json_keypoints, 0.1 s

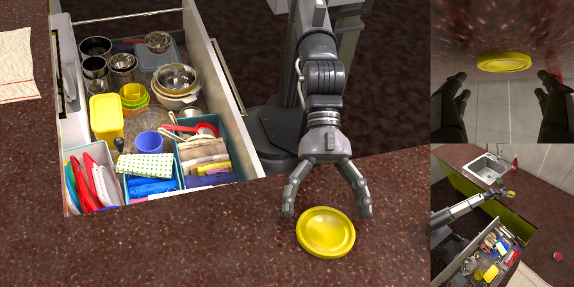R 297 911 948, 22 82 -52, -97 26 0, 123, tips 18 -70 146, 18 70 147, -18 70 147, -18 -70 147. Camera 634 1370 1726, -18 -64 -75, -97 25 1
{"arm": {"points": [269.8, 812.6, 1010.3, 365.8, 892.9, 948.0, 227.2, 930.0, 947.6], "thumb": [18.4, -69.9, 146.5], "index": [18.4, 69.6, 147.0], "middle": [-18.4, 69.6, 147.0], "ring": [-18.4, -69.6, 147.0]}}

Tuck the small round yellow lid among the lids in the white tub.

{"arm": {"points": [269.6, 816.0, 1010.0, 365.9, 895.1, 946.6, 227.5, 933.5, 946.9], "thumb": [18.4, -70.1, 146.4], "index": [18.4, 69.9, 146.9], "middle": [-18.4, 69.9, 146.9], "ring": [-18.4, -70.0, 146.9]}}
